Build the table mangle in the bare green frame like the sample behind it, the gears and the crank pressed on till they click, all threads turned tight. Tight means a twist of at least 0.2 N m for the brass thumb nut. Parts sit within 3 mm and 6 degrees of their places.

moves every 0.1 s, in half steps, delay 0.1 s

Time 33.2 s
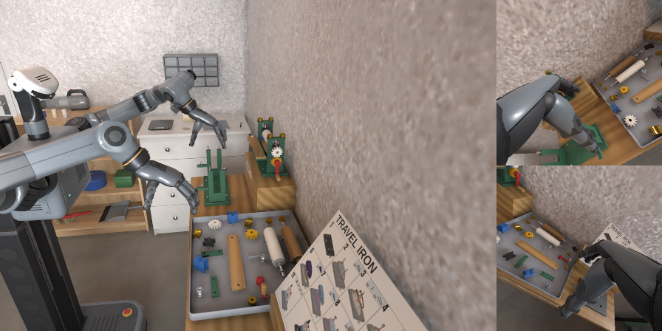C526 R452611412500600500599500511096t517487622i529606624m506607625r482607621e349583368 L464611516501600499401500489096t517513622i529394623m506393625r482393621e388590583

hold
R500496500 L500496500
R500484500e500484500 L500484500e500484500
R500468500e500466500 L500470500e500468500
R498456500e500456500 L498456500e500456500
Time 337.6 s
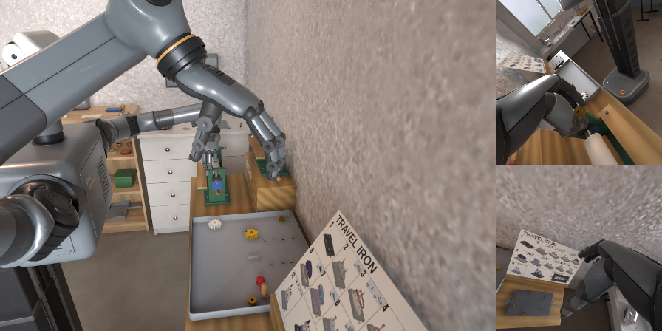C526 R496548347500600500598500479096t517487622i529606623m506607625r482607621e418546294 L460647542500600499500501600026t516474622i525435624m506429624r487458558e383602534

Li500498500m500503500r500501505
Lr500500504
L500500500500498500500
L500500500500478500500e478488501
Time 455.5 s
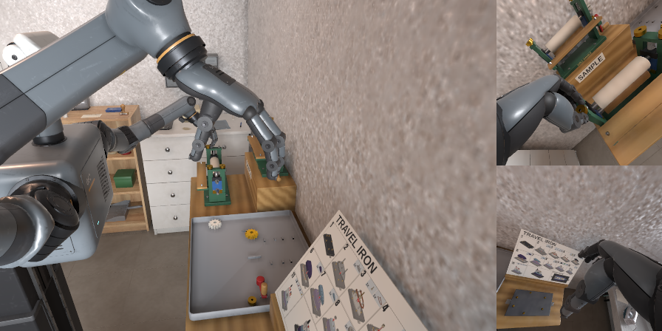C526 R496548347500600500598500479096t517487622i529606623m506607625r482607621e418546294 L452648598500600499400500501015t519468623i525436625m506439624r486457557e379614530

Lt500501500i500498500m500498500
Lt500501500i500498500m500498500
Lt500503500i500496500m500496500
Lt499507500i500495500m500493500r500502504
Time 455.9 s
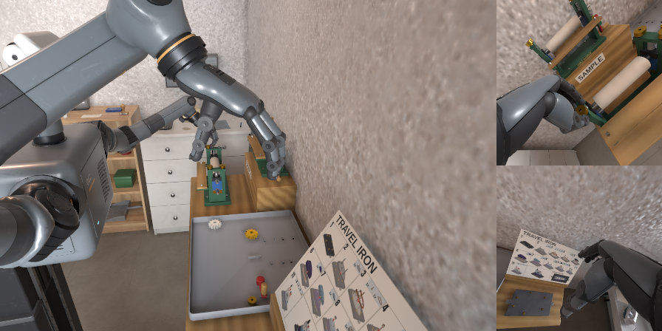C526 R496548347500600500598500479096t517487622i529606623m506607625r482607621e418546294 L452648598500600499400500501021t519471624i525433625m506436624r486457557e379614530

Lt498506500i500497500m500492500r500501505
Lt498503500i500499500m500496500r500501505
Li500501500r500501505
Lm500501500r500501505
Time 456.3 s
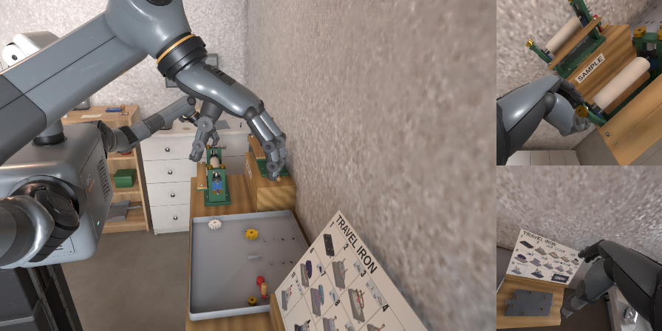C526 R496548347500600500598500479096t517487622i529606623m506607625r482607621e418546294 L452647598500600499400500501032t517477624i526429625m506429624r487458561e379614530

L500496500r500501504
L500496500500484500500
L500496500500464500500
L500500500500444500500
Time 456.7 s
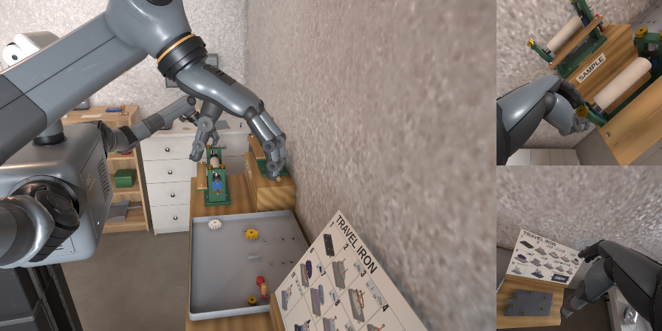C526 R496548347500600500598500479096t517487622i529606623m506607625r482607621e418546294 L452647598500600499400500497031t517477624i526430625m506430624r487459566e378615530

L500502498500430500500
L500504498500422500500
L502504500500420500500t500498500i500502500m500501500
L502502500500430500500t500495500i500505500m500504500
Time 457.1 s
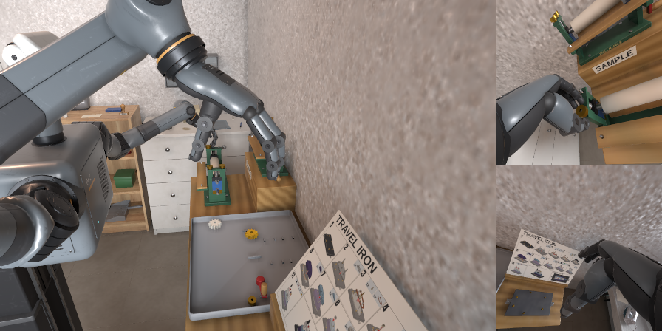C526 R496548347500600500598500479096t517487622i529606623m506607625r482607621e418546294 L452647598500600499413499450031t517477624i526430625m506430624r487459566e370621526

L502502500500446500500t500495500
L502502500500468500500t500495500i500505500m500504500
L500498500t500496500i500505500m500504500
L500498500500498500500t500501500i500505500m500504500
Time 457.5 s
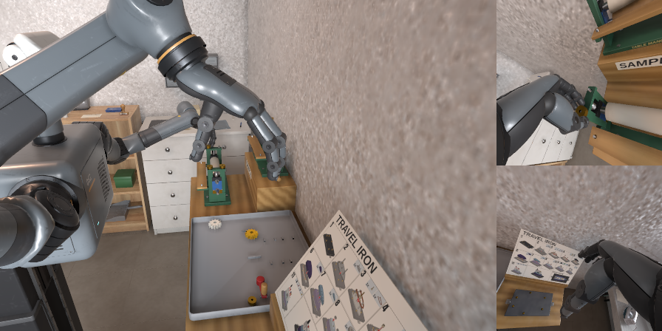C526 R496548347500600500598500479096t517487622i529606623m506607625r482607621e418546294 L452648599500600499440499420023t517473624i525435625m506434624r487459566e371624524

L500500500i500500499m500504501
Li500500499m500504500
L498500498500510500500m500505500
L498500498500522500500t501494499i500502500m500502499
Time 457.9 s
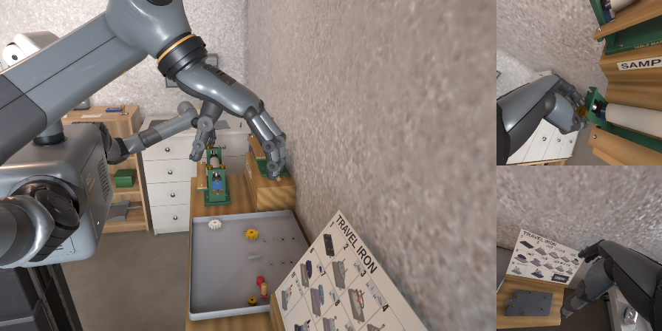C526 R496548347500600500598500479096t517487622i529606623m506607625r482607621e418546294 L452648599500600499441499419021t517474624i525435624m506438625r487459566e371624524

L498500498500528500500t502479494i499510498m500509496r500500498
L500500498500530500500t504466486i499517494m500516491r500500497
L500498500500530500500t504466485i498519493m500517491
L500498500500530500500r500500497
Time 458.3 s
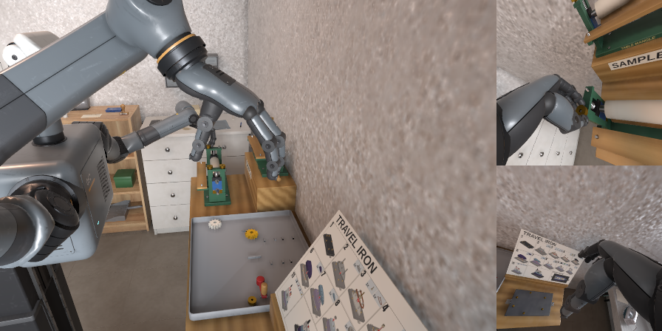C526 R496548347500600500598500479096t517487622i529606623m506607625r482607621e418546294 L452648598500600499427500432016t518470623i525436625m506440624r487459565e370623525

L502498498500528500500t502465483i498520492m500517491r500500497
L502498498500528500500t502461480i498522491m500518490
L502498498500524500500t501461480r500500497
L502498498500518500500t499462480
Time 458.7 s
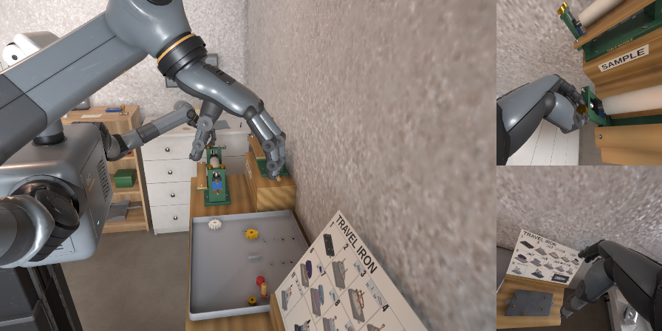C526 R496548347500600500598500479096t517487622i529606623m506607625r482607621e418546294 L452648599500600499414500448014t521469623i525436625m506441624r487459561e370621526

L502498498500500500500i498523490m500517491r500499497
hold
hold
Lt497462481r500499499
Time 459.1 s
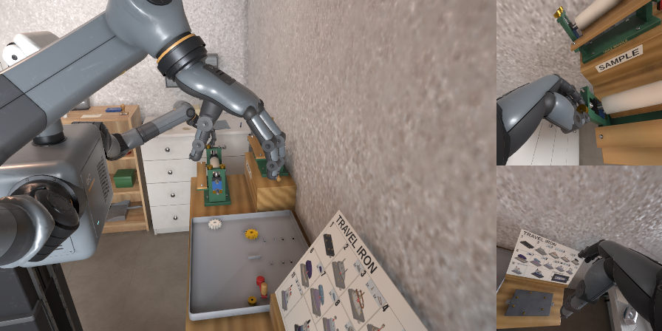C526 R496548347500600500598500479096t517487622i529606623m506607625r482607621e418546294 L452648599500600499413500451014t522469623i525436624m506442624r487459558e370620526

L502498498
hold
L502498498500510500500
L502498498500522500500
L502498498500524500500t496462480m500516491
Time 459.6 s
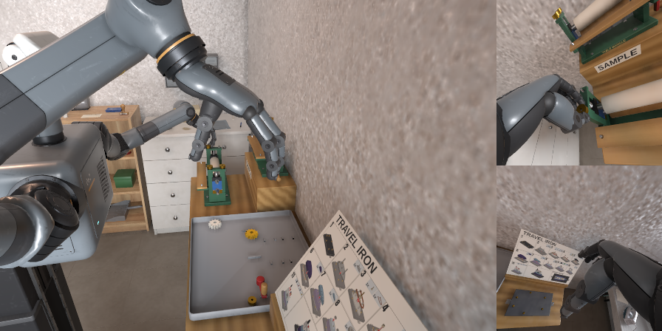C526 R496548347500600500598500479096t517487622i529606623m506607625r482607621e418546294 L452648599500600499411500455014t522469623i525436624m506442624r486458557e370620526

L500500498500492500500
hold
Lt506465483i498525490m500512494
Lt515466483i498525491m500516492
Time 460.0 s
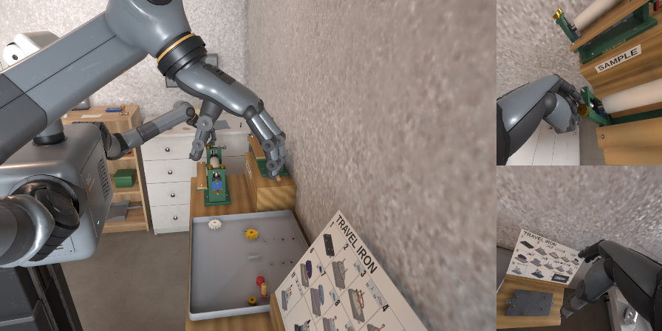C526 R496548347500600499598500479096t517487622i529606623m506607625r482607621e418546294 L452648600501600499411501454000t505456617i525437624m506447621r486458557e370620526

Lt515479490
L494502494t512483492i499518493m500515492
L492504500498498500500t512499501i499507497m500505496r500501503
R496498498 L490502504500498498500t508517507i501494500m500492500r500501505
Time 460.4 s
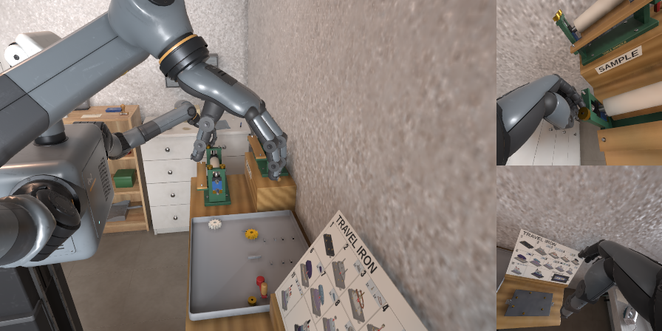C526 R496548347500600499598500479096t517487622i529606623m506607625r482607621e417546294 L453647600501600500411501454000t507449615i525442624m506443624r486458557e371620527

L492496502t506526508i501489501m500488501r500503507
L492494496498500502500t505531508i501488501r500502507
L495498486t505533507i501492501m500493501r500501505
L497502482t509530504i500497500
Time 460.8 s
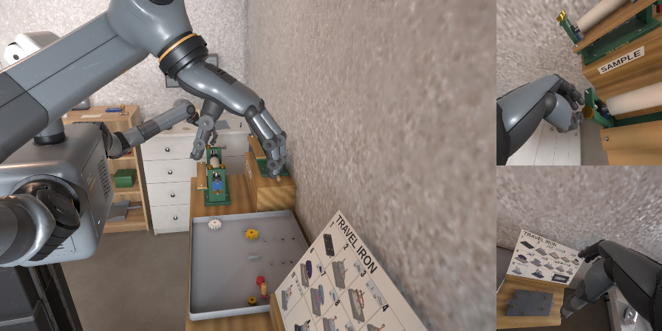C526 R496548348500600499598500479096t517487622i529606623m506607625r482607621e417546295 L452646601501600499411501454022t512469622i526430625m506432625r487461565e371619527

R500502494 L503498488500500502500t506509501r500499501
L502500498t501496500i500501500
R502500502 Lt498491500
Lt498492500
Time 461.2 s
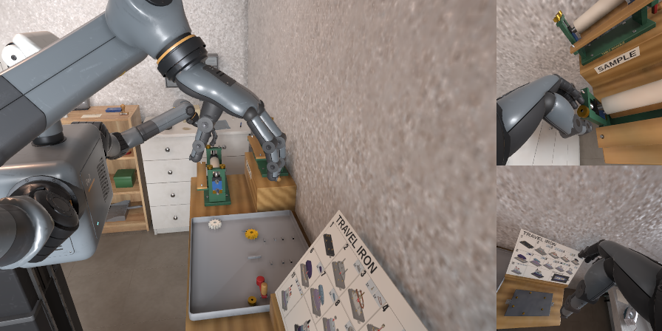C526 R496548347500600500598500479096t517487622i529606623m506607625r482607621e418546294 L452646599500600499411500454037t518483624i526429625m506430625r487460567e370619526

hold
hold
L500498498
R500500500 L500498498
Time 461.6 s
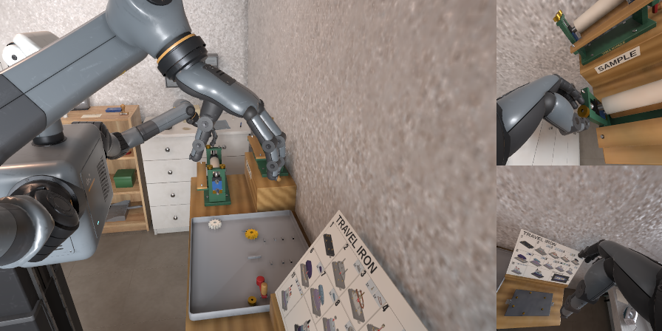C526 R496548347500600500598500479096t517487622i529606623m506607625r482607621e418546294 L452646599500600499411500454031t517477624i526430625m506430625r487460567e370619527

hold
hold
hold
L500504498
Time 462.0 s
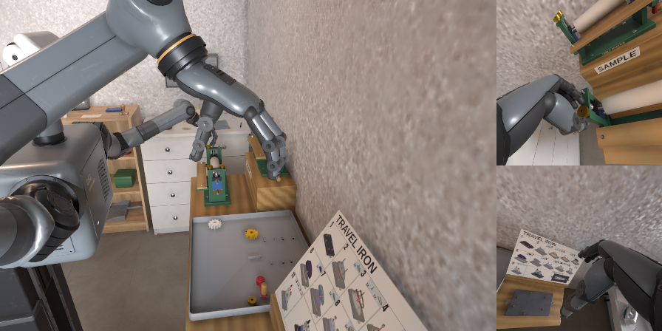C526 R496548347500600500598500479096t517487622i529606623m506607625r482607621e418546294 L452646599500600499411500454031t517477624i526430625m506430625r487460567e370619527

L502508498t500497500i500503500m500504500
Lt500494500i499506500m500506500
L502502500
Lt500495500i499506500m500506500
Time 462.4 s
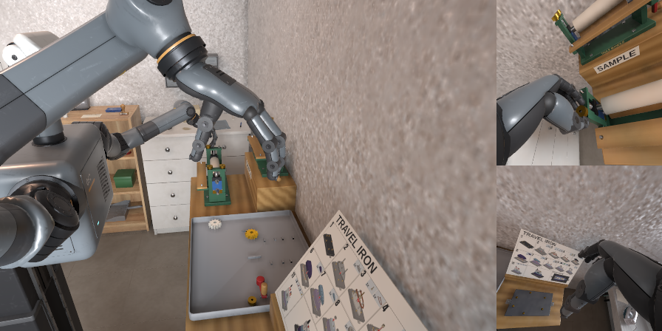C526 R496548347500600500598500479096t517487622i529606623m506607625r482607621e417546294 L452647598500600499411500454023t517473624i525434625m506434625r487460567e370620526

Lt500499500i499506500m500506500
Li500501499m500506499
Lt501482495i499509497m500507496r500500499
Lt503466487i499516494m500514493r500500497
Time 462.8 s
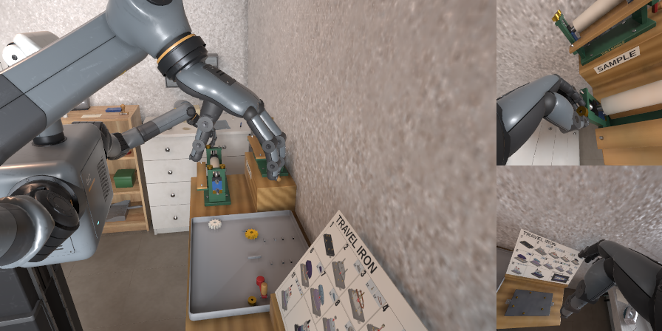C526 R496548347500600500598500479096t517487622i529606623m506607625r482607621e417546294 L452647598500600499411500454020t517473624i525436625m506438626r487460567e370620526

Lt504463484i499517494m500515492
Lt504468487i499515495m500513494r500500497
Lm500514493r500500497
Lt506467486i499517494m500515493r500500497
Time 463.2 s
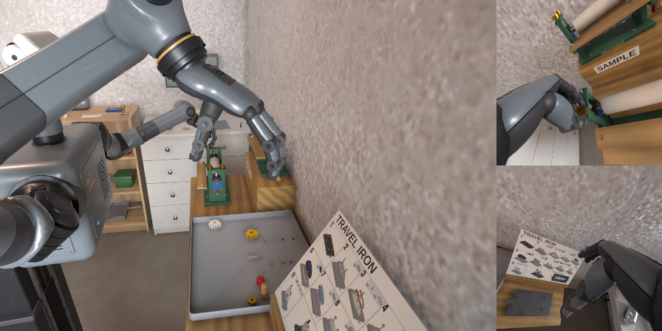C526 R496548347500600500598500479096t517487622i529606623m506607625r482607621e418546294 L452647598500600499411500454016t516470624i525437625m506438625r487460563e370620526

Lt506464483i498519492m500517491r500500497
Lt507460480i498521491m500519490r500500497
Lt507459479i498522491
Lt508459479r500499497
L500500500m500519490
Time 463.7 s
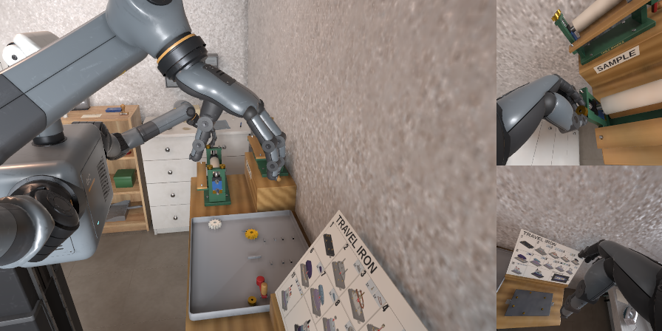C526 R496548347500600500598500479096t517487622i529606623m506607625r482607621e418546294 L452647598500600499411500454015t514469623i525437625m506438624r487460559e370620526

hold
Lt510460479r500499499
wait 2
Lt510459478i498523490r500499500e496492504
Le488480507
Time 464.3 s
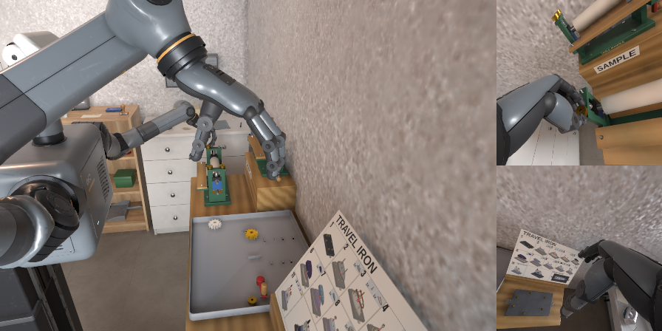C526 R496548347500600500598500479096t517487622i529606623m506607625r482607621e418546294 L452647598500600499411500454015t514469623i525437625m506439624r487458557e370620526

Le481470511
L502500500500504500500
L502500500500516500500
L502500500500524500500t511459478
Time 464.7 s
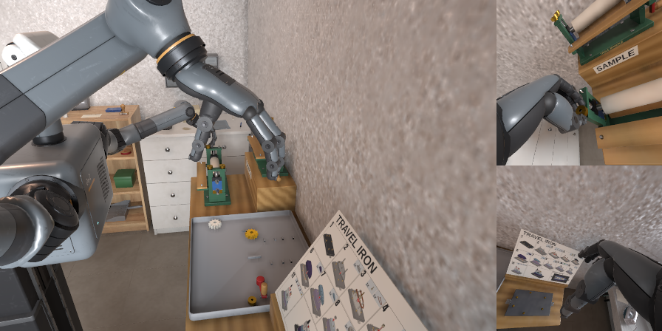C526 R496548347500600500598500479096t517487622i529606623m506607625r482607621e418546294 L452647598500600499410500457015t515469623i525437625m506439624r486457557e368616528

L502500500500528502500
L502500498500530502500
L502500498500530500500
L502498496500528500500
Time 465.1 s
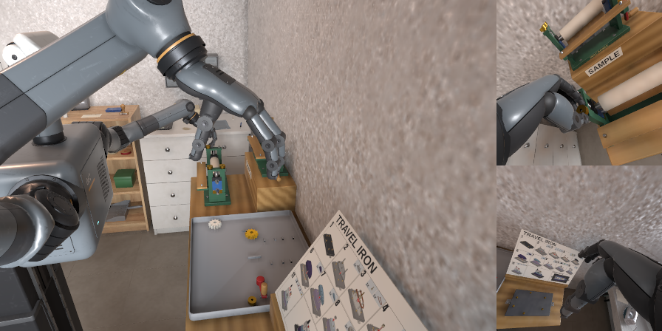C526 R496548347500600500598500479096t517487622i529606623m506607625r482607621e418546294 L452647599500600499403500477015t519469623i525436625m506441624r486457557e370614529

L502498496500528500500
L502498496500530500500i498526489m500516491
L502498494500530500500t503460479m500515492
L500498494500530500500
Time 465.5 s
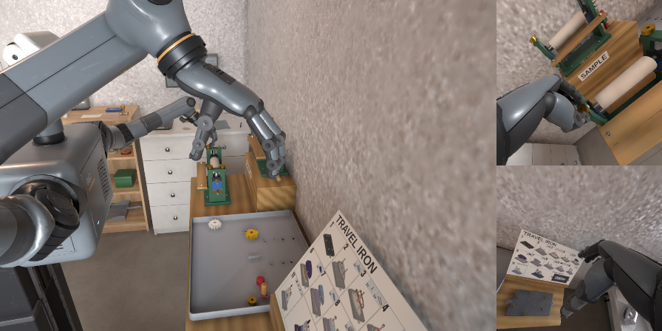C526 R496548347500600499598500479096t517487622i529606623m506607625r482607621e418546294 L452647599500600499400500498014t523468623i525435625m506442623r486457557e375611531

L500498494500530500500
L500498494500532502500t500460479i498527489
L502498494500532502500
L502498494500530500500
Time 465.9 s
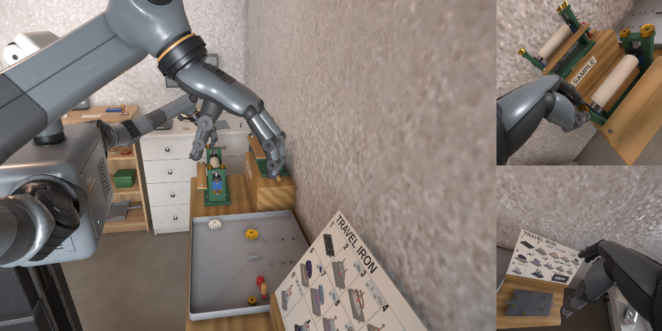C526 R496548347500600499598500479096t517487622i529606623m506607625r482607621e418546294 L452647599500600499402500520012t525467623i525435625m506443623r486457557e382608532

L500498494500530500500t497461480m500512493
L500498494500528502500
L500498492500520502500t494462480
L500498492500514500500
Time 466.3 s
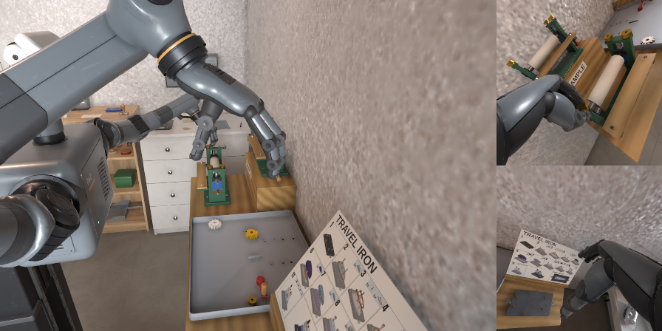C526 R496548347500600499598500479096t517487622i529606623m506607625r482607621e418546294 L452648599500600499408500538011t526467623i525435625m506444623r486457557e391604533

L500498492500512500500
L498496496500498500500t493462480i498528488
hold
Lt492462480
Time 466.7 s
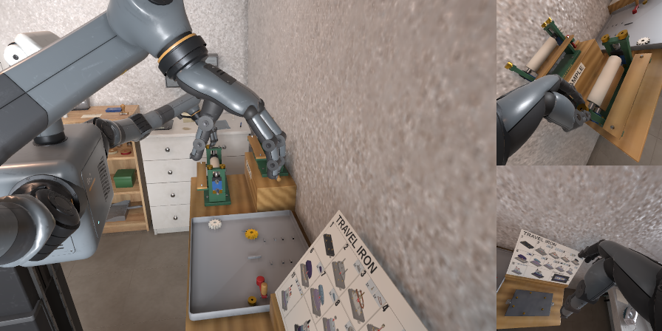C526 R496548347500600499598500479096t517487622i529606623m506607625r482607621e418546294 L452648599500600499408501539012t525467623i525434625m506443623r486457557e393603533

hold
hold
Lt496474489i499519493m500508496
Lt499493498i500505499m500502499
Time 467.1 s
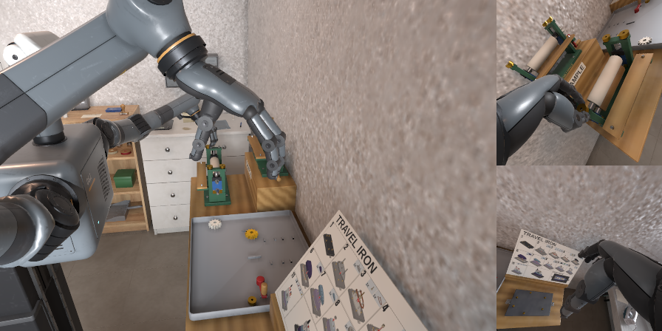C526 R496548347500600499598500479096t517487622i529606623m506607625r482607621e417546294 L452647599500600499408501539013t522467623i525434625m506443623r486457557e392603533

Lt501500500i500499500m500499500
L500498496t501501500i500499500
Lt500501500i500499500m500498500
Lt499502500i500498500m500497500
Lt498506499i501494499m500490500r500501502
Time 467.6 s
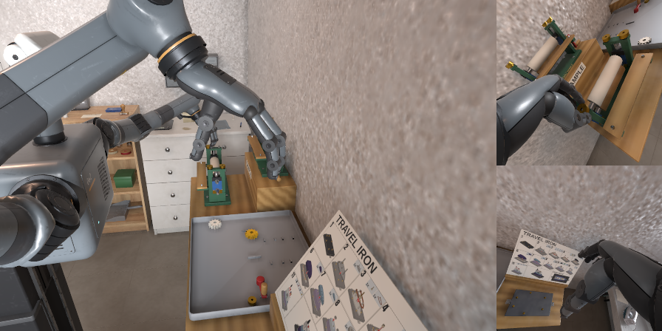C526 R496548347500600499598500479096t517487622i529606623m506607625r482607621e418546294 L452647599500600500408501540017t524470624i525432625m506441623r486457557e392603533

Lt495508499m500487500r500502506
Lt494507500i500498500m500487501r500503507
Lt495503501i500502500m500495501r500502506
Lm500500501r500500504
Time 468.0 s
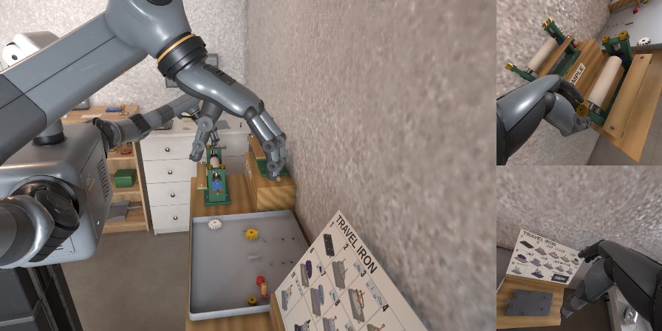C526 R496548347500600500598500479096t517487622i529606623m506607625r482607621e418546294 L452647599500600500408500540033t520477623i526426625m506429624r487459562e392603533

Lt499499500r500500503
Lm500502500
hold
hold
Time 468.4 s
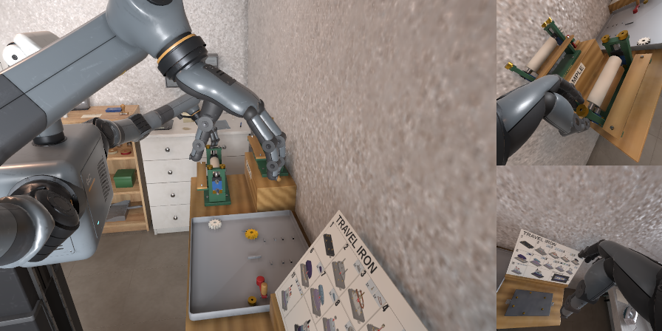C526 R496548347500600500598500479096t517487622i529606623m506607625r482607621e418546294 L452647599500600499408500540032t517477623i526429625m506429625r487460566e392603533

L500486500
L500474500t499500500
L500468500
L498472500
